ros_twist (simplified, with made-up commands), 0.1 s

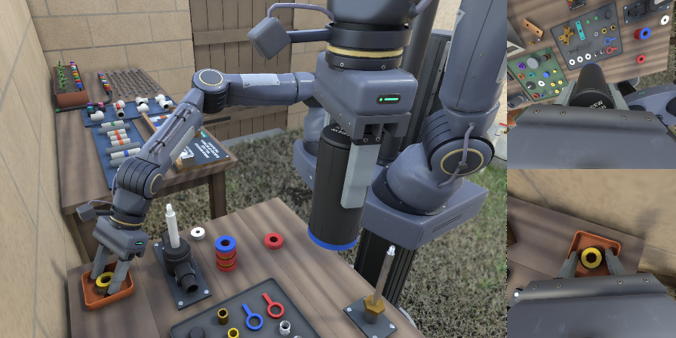R 742 -31 25, 51 23 -83, 41 -91 0, 52. L 469 293 371, 0 0 -100, -38 -93 0, 57. Base. Camera 694 496 556, -42 -74 -52, -87 49 0

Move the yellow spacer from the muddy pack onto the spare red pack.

right_twist: {linear: {x: -0.005, y: 0.001, z: 0.034}, angular: {x: 0.00, y: 0.00, z: 0.00}}
right_gripper: {position: 0.052}
left_twist: {linear: {x: 0.000, y: 0.000, z: 0.000}, angular: {x: 0.00, y: 0.00, z: 0.00}}
left_gripper: {position: 0.047}
cmd_vel: {linear: {x: 0.000, y: 0.000}, angular: {z: 0.00}}
